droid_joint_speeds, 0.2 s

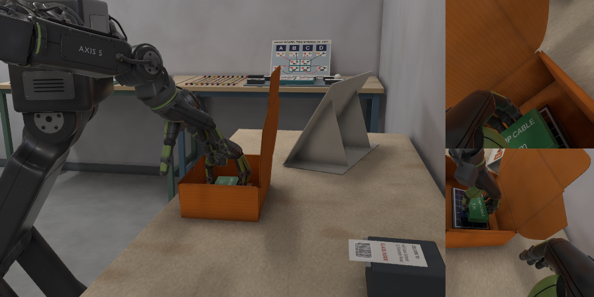R joints 53 99 -69 142 70 -40 16, 313 -279 176, 0 0 -100, 82 57 0, 96, tips 15 -10 124, 21 103 125, 4 104 125, -13 105 122, -28 104 103. L joints 42 14 -77 110 10 -90 68, 390 -49 51, 1 0 -100, -97 23 -1, 49, tips 15 -14 124, 21 -78 125, 4 -78 125, -13 -77 121, -27 -75 109. Torso joints 465. Base. Camera 350 -1156 434, 3 97 -25, 100 -4 -2

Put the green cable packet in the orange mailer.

[0.00, -0.01, 0.00, -0.01, 0.01, 0.00, -0.01, 0.00, 0.000, 0.000, 0.000, 0.000, 0.000, 0.000, 0.000, 0.000, 0.000, 0.000, 0.000, 0.000, 0.000, 0.000, 0.000, 0.00, 0.00, 0.00, -0.02, 0.00, 0.02, 0.00, 0.64, 0.000, 0.000, 0.000, 0.000, 0.000, 0.000, 0.000, 0.000, 0.000, 0.000, 0.000, 0.000, 0.000, 0.000, 0.000, 0.000, 0.000, 0.000, 0.00]
